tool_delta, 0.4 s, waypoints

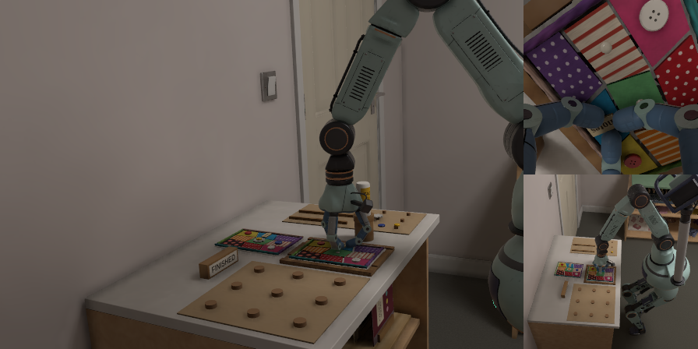R 149 442 1178, 0 100 0, -100 0 1, 12, tips 0 -15 133, 10 5 131, -14 8 133. Base. Camera 1253, -2 22 98, 100 7 0

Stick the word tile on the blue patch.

R500500500500501501502t500498500i502501500m498501500 B499500500
